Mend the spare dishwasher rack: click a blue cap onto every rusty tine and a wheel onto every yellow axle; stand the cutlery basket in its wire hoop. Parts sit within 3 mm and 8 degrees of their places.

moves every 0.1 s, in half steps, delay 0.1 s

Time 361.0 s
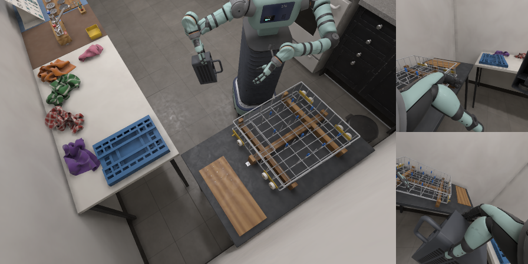C563 R484735481529596497501497400070t511499605i519583606m505580607e469748558 L559762467432571519527500596081t512510603i520411604m505411605e666743507

B538444542
B539442544
B540441545
B540440545
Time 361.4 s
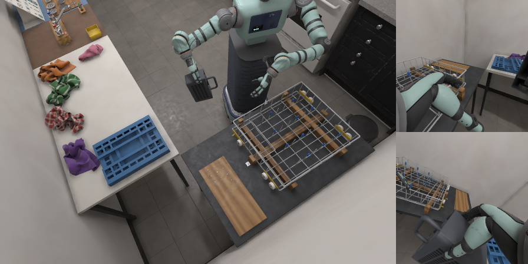C563 R476735448529596501514497401070t511499605i519583606m505580607e451748523 L552762444430571510514500599081t512510603i520411604m505411605e653743498

B540440544
B541440544
B540441544
B539443544
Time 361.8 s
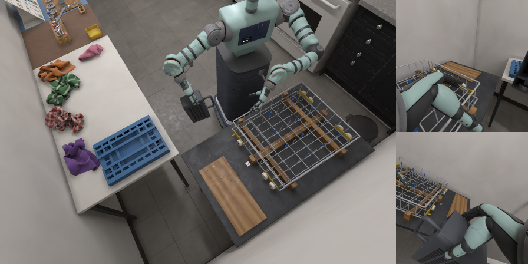C563 R472735413529596505528497404070t511499605i519583606m505580607e437748484 L547762419429571500501500600081t512510603i520411604m505411605e641743487

B538444542
B536446540
B534448539
B533451537
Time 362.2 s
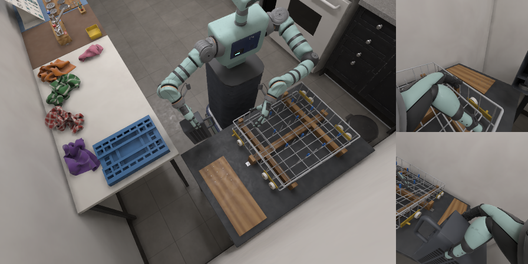C563 R473735376528596509541497409070t511499605i519583606m505580607e428748437 L547762393430571490486500599081t512510603i520411604m505411605e629743472

B530455534
B527459530
B525462528
B522467525
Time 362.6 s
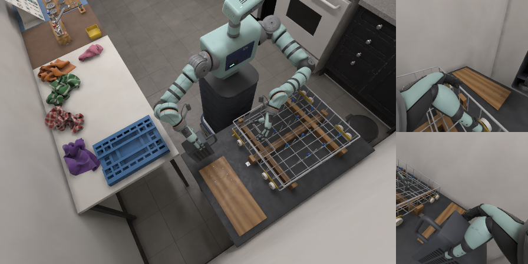C563 R476735354527596512549497413070t511499605i519583606m505580607e426748414 L548762377431571485478500598081t512510603i520411604m505411605e624743464

B519471521
B515476517
B512481514
B509486511
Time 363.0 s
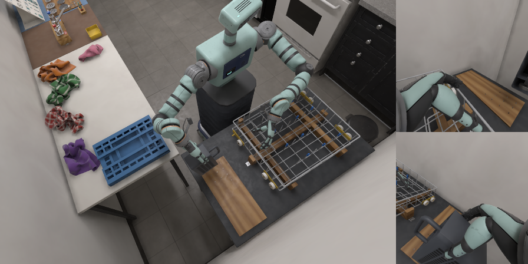C563 R479735338526596513554497416070t511499605i519583606m505580607e426748393 L550762365432571480472500596081t512510603i520411604m505411605e620743456

B505491507
hold
hold
hold
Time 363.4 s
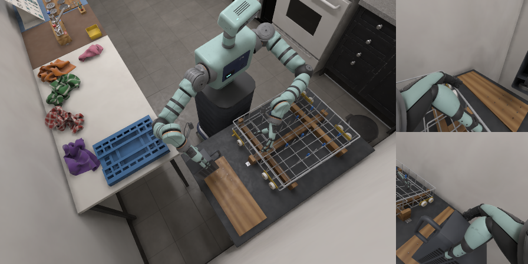C563 R481735334526596514556497417070t511499605i519583606m505580607e426748386 L551762363433571479470500595081t512510603i520411604m505411605e618743454

hold
L500498500
hold
R500496502
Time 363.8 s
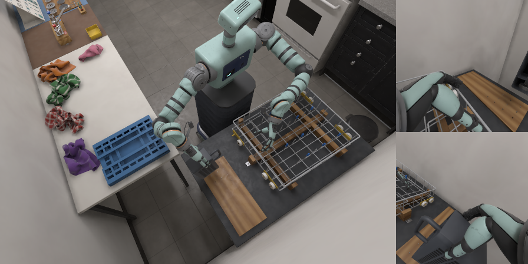C563 R481735335526596514555497417070t511499605i519583606m505580607e426748387 L551762363433571479470500595081t512510603i520411604m505411605e618743454

hold
hold
R512502487498502502500 L506494509
R524510467497506505500 L513490514
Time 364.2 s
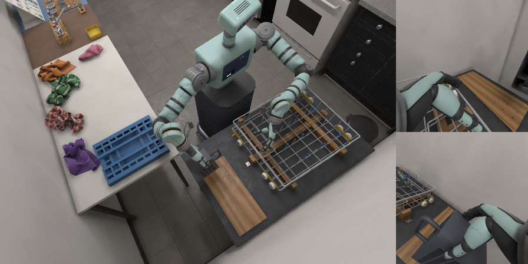C563 R481735334526596513555497417070t511499605i519583606m505580607e426748387 L551762364433571479470500595081t512510603i520411604m505411605e618743454

R537514448497508505500e545508469 L520488518
R544520436495508505500e560512462 L525484522
R546522434495506505500e564512463 L529482525
R546520434495506505500e568510464 L530480529
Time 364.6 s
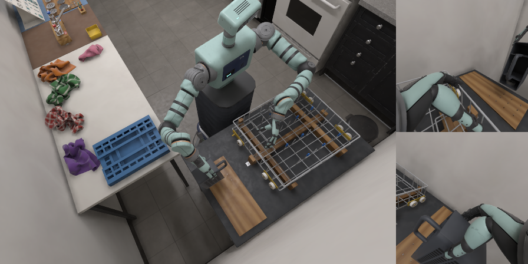C563 R490741320522597510551497414070t511499605i519583606m505580607e438750378 L557759368433571479470500595081t512510603i520411604m505411605e624741459

R546520434495508505500e571508468 L529480533
R548522435495508505500e572504471 L531480531
R550524443495508505500e569504476 L531480531
R550524453493506505500 L531482531
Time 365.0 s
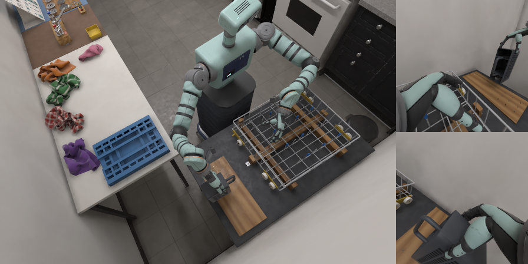C563 R499746306519598507547497412070t511499605i519583606m505580607e449750373 L563756373433571479470500595081t512510603i520411604m505411605e628740463

R545522469490504510500 L532482528
R539516482489502516500 L532480528
R535514491488502521500 L531480531
R534514497488502521500 L531480531
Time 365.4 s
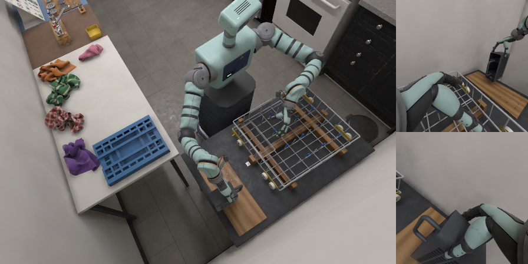C563 R509752299508600500545497411070t511499605i519583606m505580607e461751370 L570752379433571479470500595081t512510603i520411604m505411605e635737471

R533516502488500521500 L528482529
R533516504488500521500 L525482526
R531516504488500521500 L520486518
R529514504490500520500 L515490513
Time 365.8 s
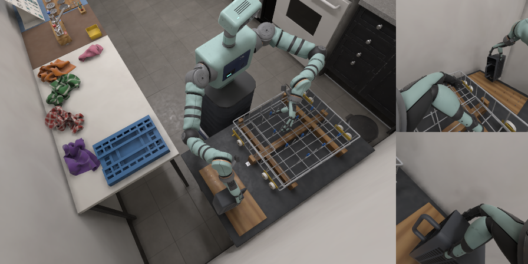C563 R514756298494600492545496411070t512499605i519583606m505580607e465751370 L575749384433571479470500595081t512510603i520411604m505411605e638735476

R519506504 L508494511
R507498505497500505500
hold
hold
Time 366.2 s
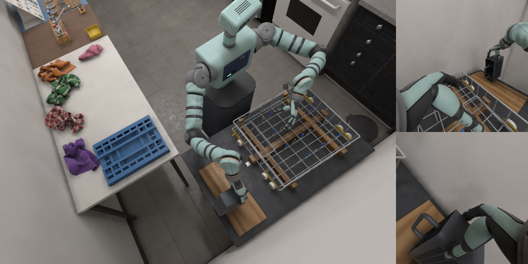C563 R518758299486598488545496411070t512499605i519583606m505580607e468752370 L577748385432571479470500595081t512510603i520411604m505411605e639734478

hold
Rt500532498i501489502m500479496
R505496507498500502500
R517498513495500507500
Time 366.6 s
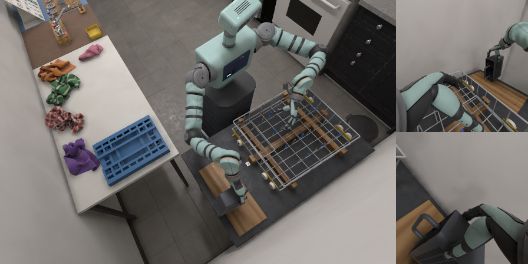C563 R518758299486598488545496411070t512499605i519583606m505580607e468752370 L577748385433571479470500595081t512510603i520411604m505411605e639734478

R524500518494500511500
R524502518493500516500
R524502516493500516500
R523500514493500514500
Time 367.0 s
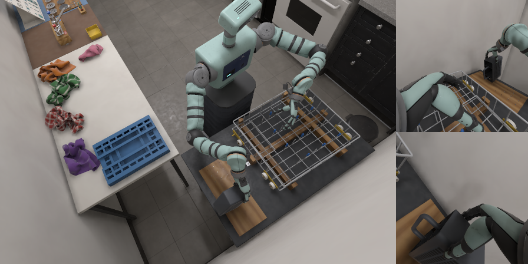C563 R522759301477596484546496411070t512499605i520583606m505580607e470753370 L577748385432571479470500595081t512510603i520411604m505411605e639734478

R521502514493498514500
R521502514493498514500
R521502514493500514500
R522502516493500514500
